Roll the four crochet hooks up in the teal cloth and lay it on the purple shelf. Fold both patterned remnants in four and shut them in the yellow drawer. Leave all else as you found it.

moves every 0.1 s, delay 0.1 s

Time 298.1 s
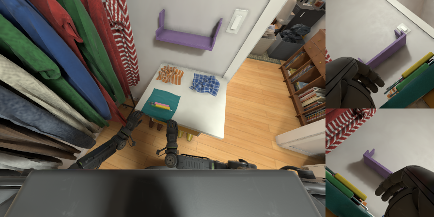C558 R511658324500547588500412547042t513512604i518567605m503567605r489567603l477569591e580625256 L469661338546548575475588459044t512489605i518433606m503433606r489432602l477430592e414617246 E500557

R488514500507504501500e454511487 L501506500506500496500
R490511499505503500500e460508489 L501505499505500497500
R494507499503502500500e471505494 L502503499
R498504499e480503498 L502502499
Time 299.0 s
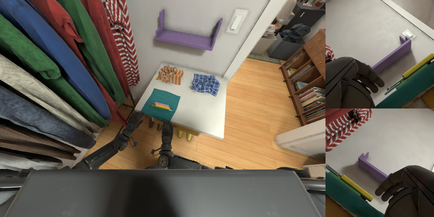C558 R506662324503540591502409540042t513512604i518567605m503567605r489567603l477569591e569628251 L469662338548541578479591465044t512489605i518433606m503433606r489432602l477430592e417619248 E500557

R504503507e486501499 L504503507
R505504509e485501500 L505504509
R505505510e485501501 L506504511
R506505511e485501502 L506504511
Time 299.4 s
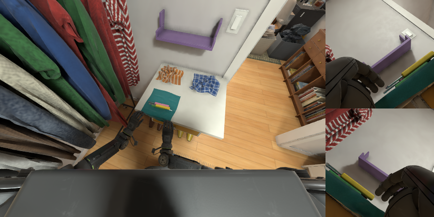C558 R507663327504541591502409540042t513512604i518567605m503567605r489567603l477569591e568628251 L469663340548541578479591465044t512489605i518433606m503433606r489432602l477430592e418619250 E500557

R505504511e485501502 L505503511
R505502510e486501502 L505501510
R504500509e487501501 L504499509
R505497507e488501500 L504497508
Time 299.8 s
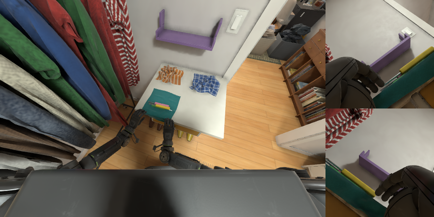C558 R509664331503541591502409540042t513512604i518567605m503567605r489567603l477569591e567628251 L471664344548541578479591465044t512489605i518433606m503433606r489432602l477430592e421620253 E500557

R504496506e489501498 L504496506
R504495505e490501498 L504495505
R503495503e491501498 L503494503
R502493502 L502492502
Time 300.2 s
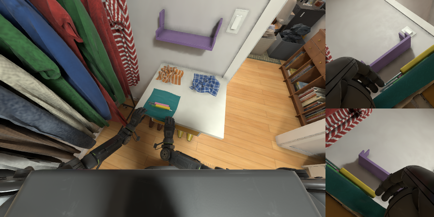C558 R510663333503541591502409541042t513512604i518567605m503567605r489567603l477569591e567628250 L472663347548541578479591465044t512489605i518433606m503433606r489432602l477430592e422620255 E500557

R502492501499500500500 L502492501499500501500
R502492501497500500500 L502492501498500502500
R502492500496500500500 L502492500497500502500
R501492500496499501500 L502491500496500502500
